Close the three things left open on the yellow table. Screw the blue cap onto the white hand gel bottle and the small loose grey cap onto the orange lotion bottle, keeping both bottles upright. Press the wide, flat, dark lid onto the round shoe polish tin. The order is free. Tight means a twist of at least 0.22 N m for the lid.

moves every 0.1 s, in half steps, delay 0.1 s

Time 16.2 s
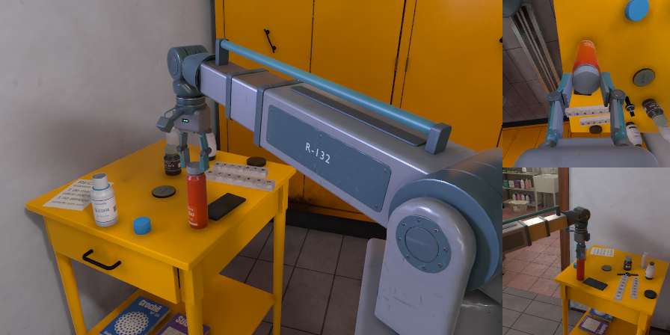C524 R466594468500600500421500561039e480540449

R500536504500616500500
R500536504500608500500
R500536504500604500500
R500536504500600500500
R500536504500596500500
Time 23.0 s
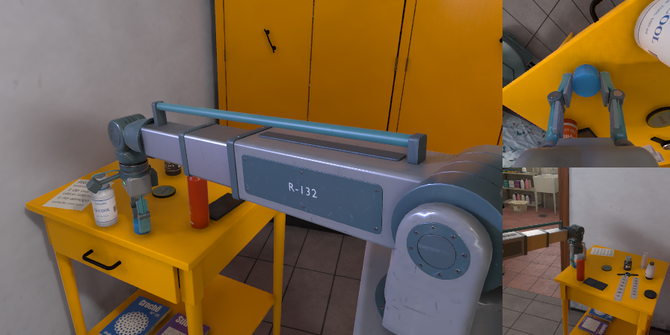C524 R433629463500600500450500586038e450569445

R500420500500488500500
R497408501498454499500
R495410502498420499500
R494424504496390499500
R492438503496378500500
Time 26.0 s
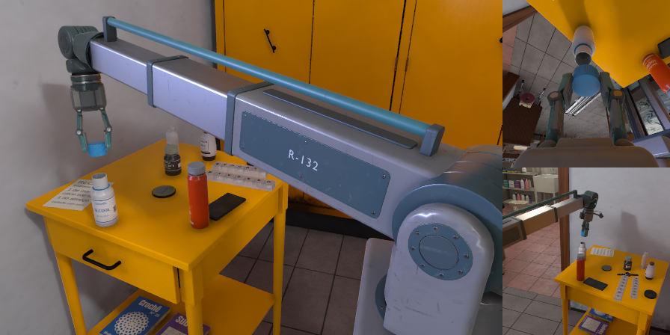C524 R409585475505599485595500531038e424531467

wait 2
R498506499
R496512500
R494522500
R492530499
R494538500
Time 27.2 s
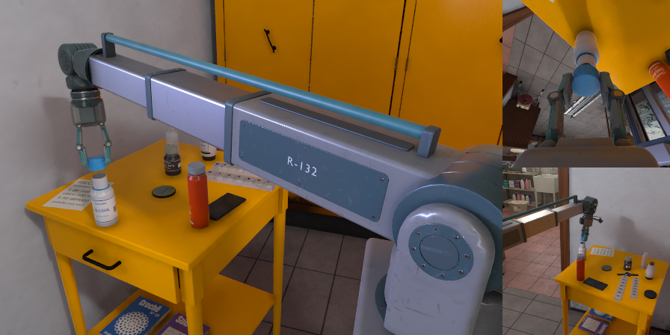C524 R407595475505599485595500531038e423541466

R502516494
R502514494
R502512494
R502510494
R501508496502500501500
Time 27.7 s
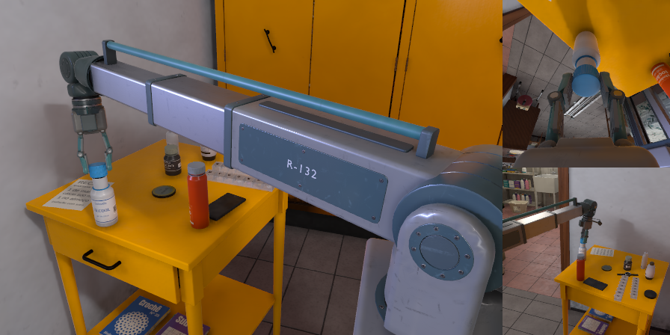C524 R408598474505599485595500531038e423544465

R501506498504500501500
R501504498511500504500
R501504498517500506500
R501502498521500508500
R501502498521500506500
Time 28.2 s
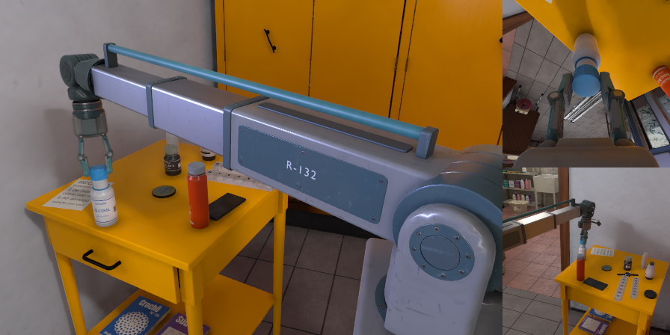C524 R408599474503599490595500531038e424544462

hold
R500500500507500503500
hold
hold
hold
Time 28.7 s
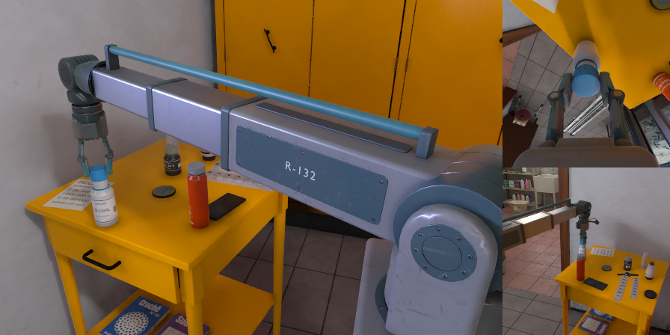C524 R408599473500600500595500531038e427544457

R500504500
R500510500
R500518500500504500500
R501524498500512500500
R501524498500534500500
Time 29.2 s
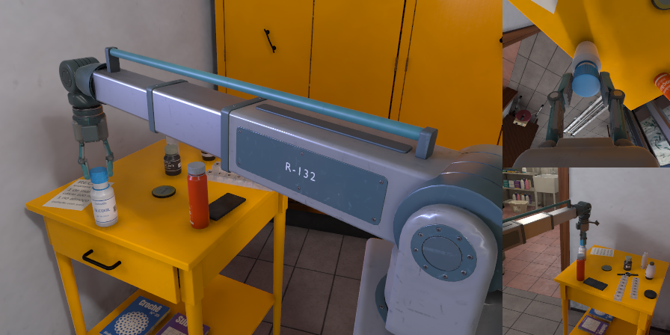C524 R408602473500600500596500529038e427546457

R500520500500560500500
R500514500500590500500
R500514500500616500500
R500516500498632499500
R500518500500640500500
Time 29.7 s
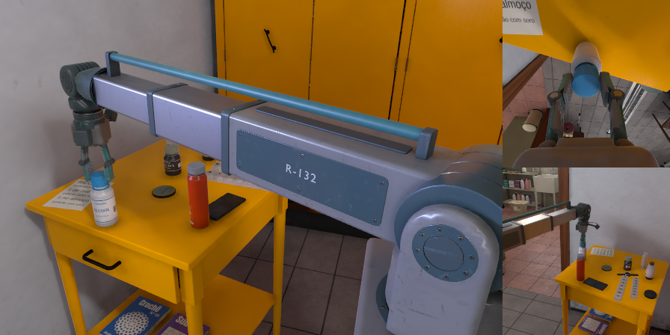C524 R408603473500600500597500475038e427547457

R500518500500642500500
R500518500500642500500
R500520500500642500500
R500520500500642500500
R500520500500644500500
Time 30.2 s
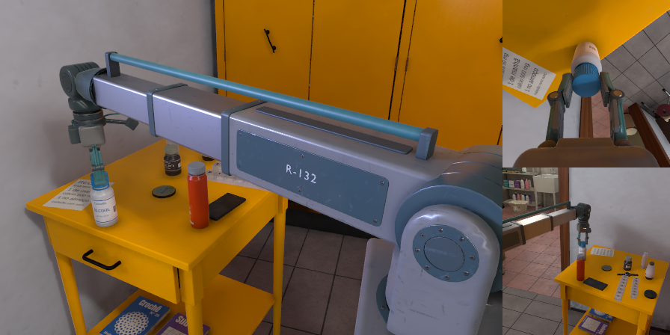C524 R408603473500600500529500404038e426548457

R500520500500644500500
R498522499500644500500
R498522499500644500500
R498522499500642500500
R497524501500642500500
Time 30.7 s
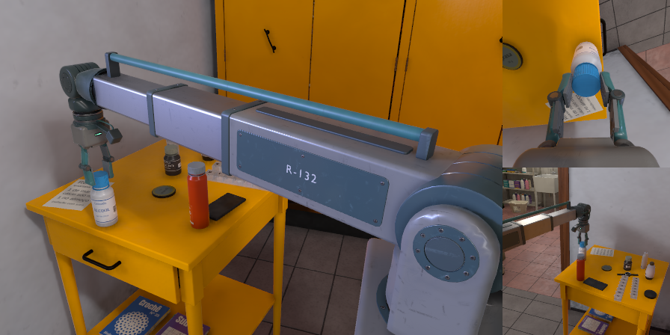C524 R408604473500600500425500434038e426548457

R497526501500642500500
R497526501500644500500
R497528501500644500500
R497530501500642500500
R499532502500638500500
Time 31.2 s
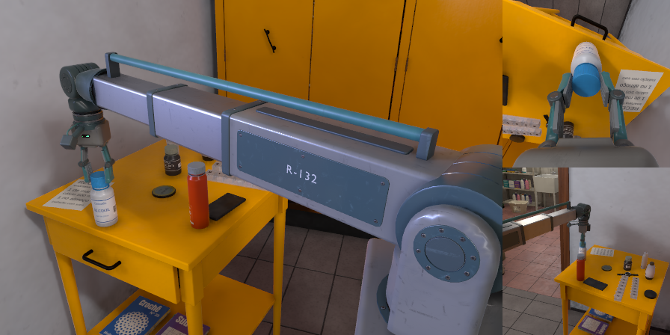C524 R408604473500600500405500531038e426548457

R499532502500632500500
R499534502500622500500
R499534502500614500500
R499534502500606500500
R499536502500602500500
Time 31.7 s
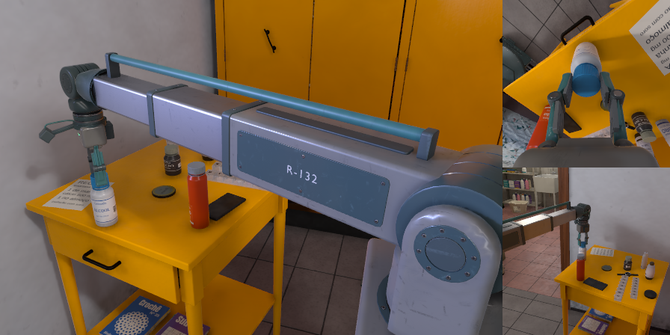C524 R408604473500600500463500593038e426548457

R499536502500598500500
R499534502500594500500
R497534501500576500500
R497534501500556500500
R497534501500532500500
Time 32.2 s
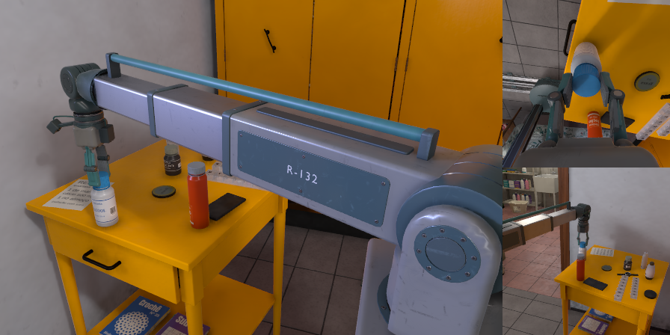C524 R408604473500600500522500597038e426548457

hold
hold
hold
hold
R497526501
R497518501
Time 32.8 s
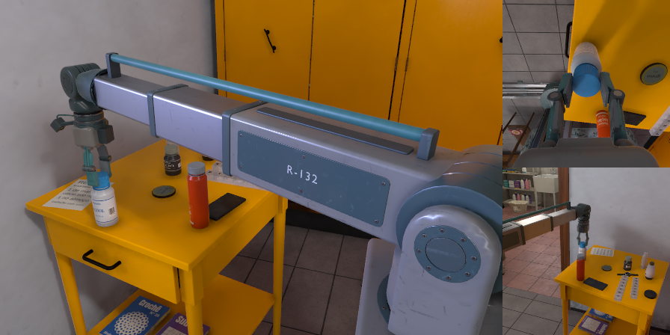C524 R408604473500600500528500596038e426548457

R498510499
R500502500500502500519
hold
R500500500
hold
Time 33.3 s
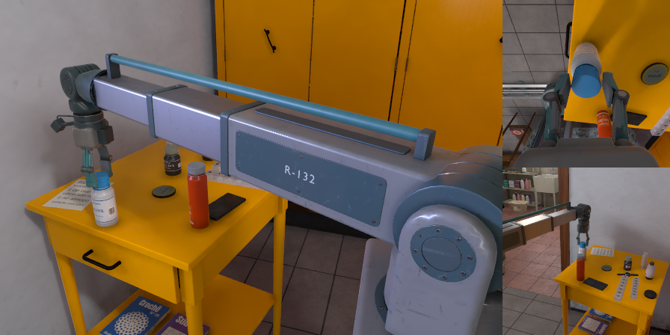C524 R408604473500600500529500596057e427548456

hold
hold
R500492500500498500500
R501478503502496501500
R506454511504492506500
R516436525509488510506
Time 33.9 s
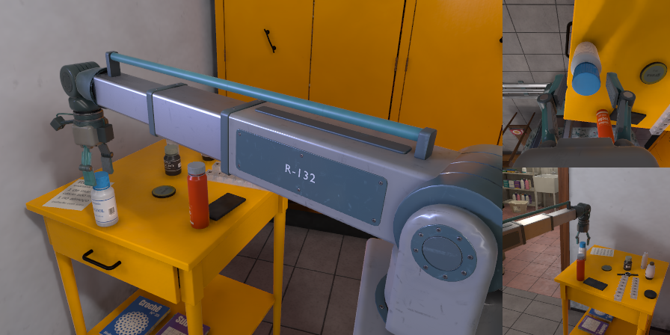C524 R408603473500600500529500596057e427547456

R538440553519484518500
R559464582527480523515
R572504602532480523500
R576538608528478515513
R576568604516478502500
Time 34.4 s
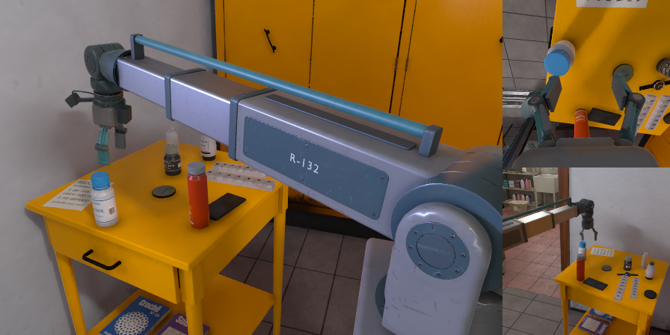C524 R418594487485598515517487598074e445542462

R572586598500478489506
R567600588485478477500
R561604577475478471500
R550602560473480475500
R537594544477484481500
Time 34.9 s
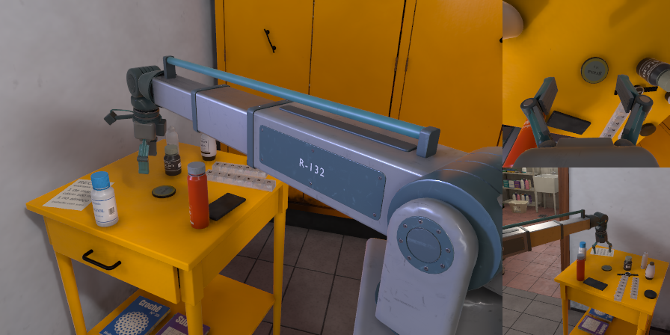C524 R432613507493599508499492600083e451558484

R522572526487488489500
R510550512494492493500
R505526504
hold
hold
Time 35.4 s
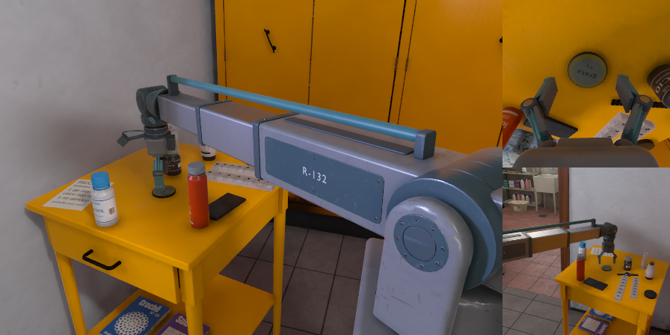C524 R436626511500600500491500600083e451567491

hold
hold
R500506500
R500512500
R501522503
R501530503
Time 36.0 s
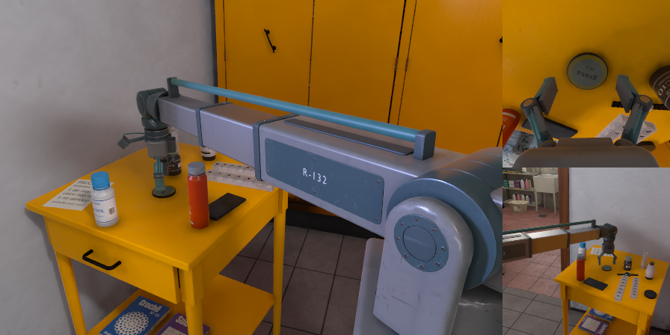C524 R436628511500600500492500600083e451569491

R501532503
R499532502
R500524500
R500516500
hold
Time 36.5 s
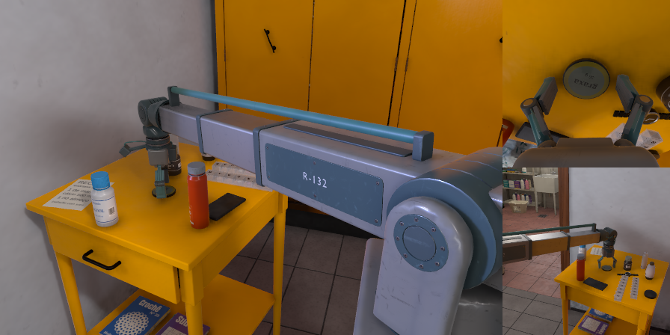C524 R436633512500600500492500600083e451574491

hold
R500500500500500500460
R500500500500500500460
R500500500500500500460
R500500500500500500460
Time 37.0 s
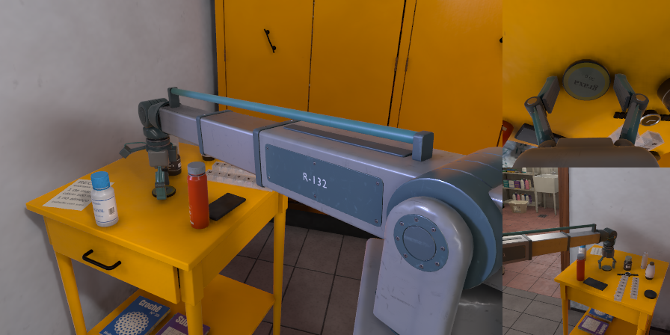C524 R436634512500600500492500600066e451574491

R500500500500500500460
R500500500500500500490
R500500500500500500490
R500500500500500500490
hold
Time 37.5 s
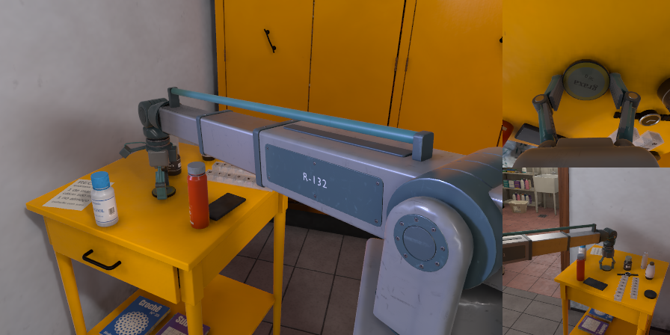C524 R436634512500600500492500600065e451574491

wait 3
R502490501500498500500
R503478503502496501500
R513452511505494504500
R526432521510490506500
R551418541521488512500
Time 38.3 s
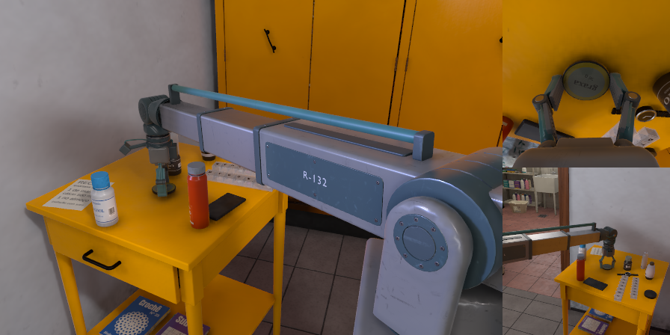C524 R437630512500600501490499599065e452571491

R572416559530484516500
R592426578540484518500
R606438587545484517500
R613454592541484511500
R618464594533484504500
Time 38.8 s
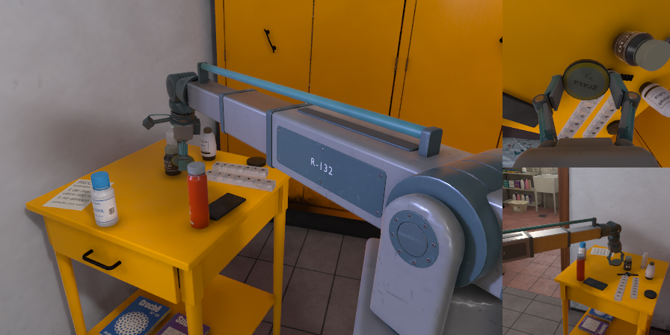C524 R454613527486596525480473594065e477558491

R620474595515484493500
R622482596499484485500
R623492594482484480500
R623498592468484477500
R620506589460484476500
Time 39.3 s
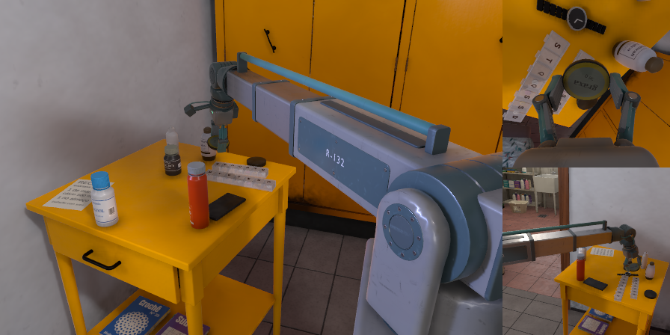C524 R480609547489596527467471590065e496554511

R617512587458482480500
R605520579465484485500
R590524567474486490500
R562526545485490494500
R535524526
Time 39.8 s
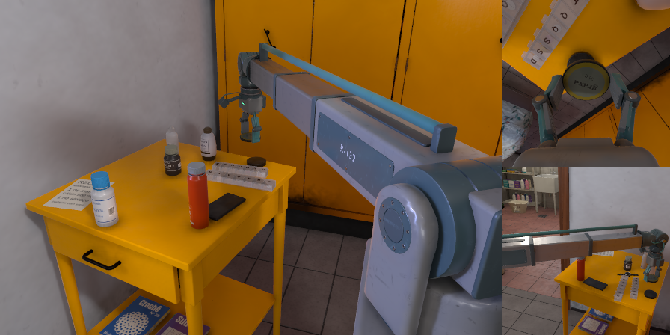C524 R502612563499600501454498589065e510555540

R517516513
hold
hold
hold
hold
hold
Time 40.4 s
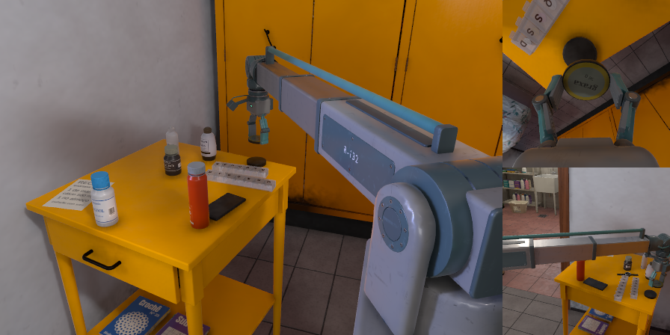C524 R506614566500600500453500588065e511557542

R498498499
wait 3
R499506497
R498514495
R497526490
R494536487
R493546485
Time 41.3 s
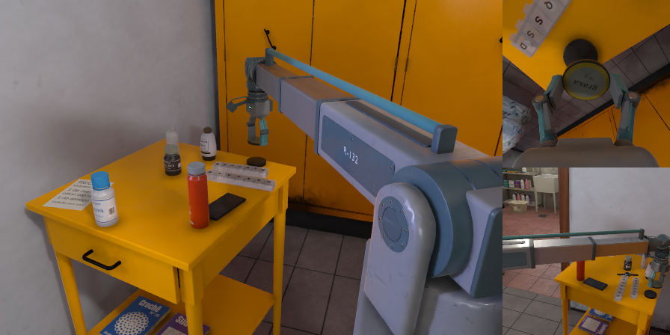C524 R505617565500600500453500588065e511560540

R494552483
R495550485
R498546489
R498538495
R499534497
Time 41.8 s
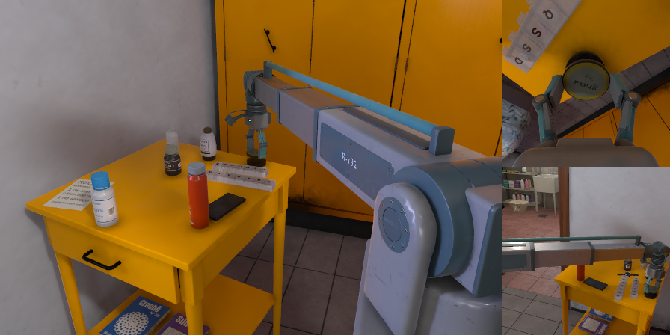C524 R504627562500600500453500588065e510569538

R498526499
R500524500
R500524500
R500530500
R500534500
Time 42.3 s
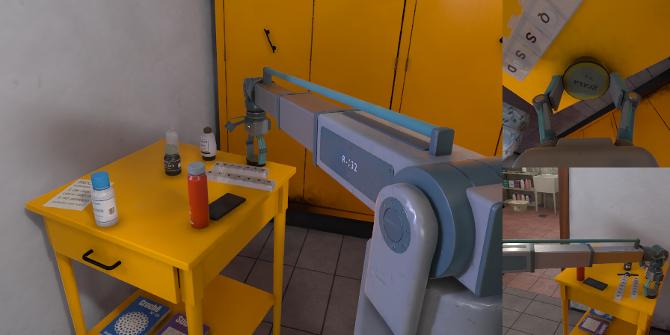C524 R504630562500600500453500588065e510571538

R500536500
hold
hold
R500528500
R500520500
R500508500
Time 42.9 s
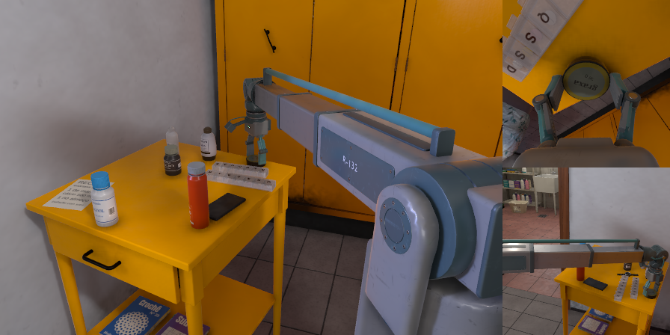C524 R504630562500600500453500588065e510572538

R500496500
R500488500
R500484500
R500484500
hold
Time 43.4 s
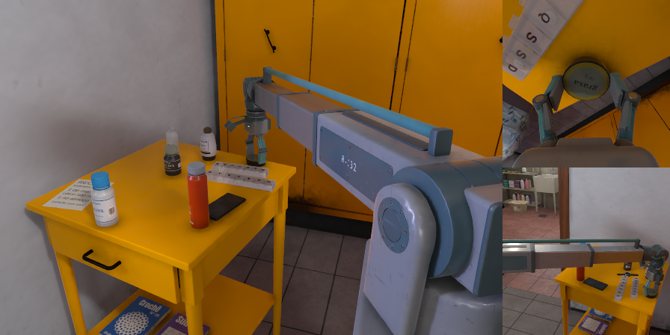C524 R504629562500600500453500588065e510570537

R500496500
hold
hold
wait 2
R500504500
R500508500
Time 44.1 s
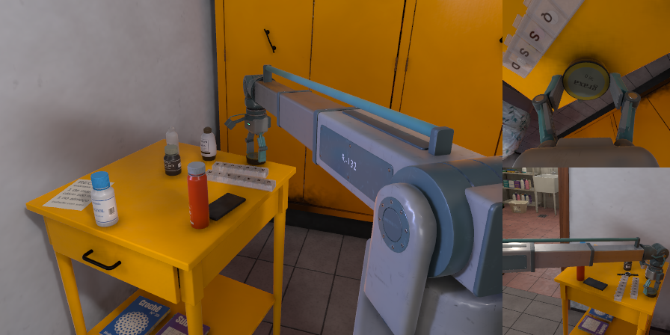C524 R504628562500600500453500588065e510569537

R500512500
R500512500500500500517
R500510500
hold
hold
